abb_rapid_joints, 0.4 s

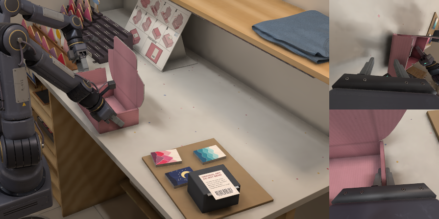R joints -79 36 -63 129 -49 5 75, 450 -106 28, 65 -5 -76, -7 -100 0, 9. L joints 11 27 -8 86 23 77 -29, 472 237 59, -5 -65 -76, -5 -75 65, 57. Torso joints 356. Base. Camera -262 -1525 1043, 46 72 -52, 85 -53 2
T_ROB_R: MoveAbsJ [-79.4,36.2,-63.3,128.8,-48.9,5.4,74.6], vmax, fine, tool0;
T_ROB_R: g_MoveTo 8.9;
T_ROB_L: MoveAbsJ [10.9,27.4,-8.4,86.3,23.0,77.3,-29.5], vmax, fine, tool0;
T_ROB_L: g_MoveTo 56.9;
Set_torso [355.8];
Set_base [0.0,0.0,0.0];

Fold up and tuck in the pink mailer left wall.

T_ROB_R: MoveAbsJ [-78.5,36.0,-62.5,128.6,-48.9,5.6,74.3], vmax, fine, tool0;
T_ROB_R: g_MoveTo 0.3;
T_ROB_L: MoveAbsJ [7.4,26.3,-6.7,91.2,24.3,71.9,-27.1], vmax, fine, tool0;
T_ROB_L: g_MoveTo 59.5;
Set_base [0.0,-0.1,0.0];
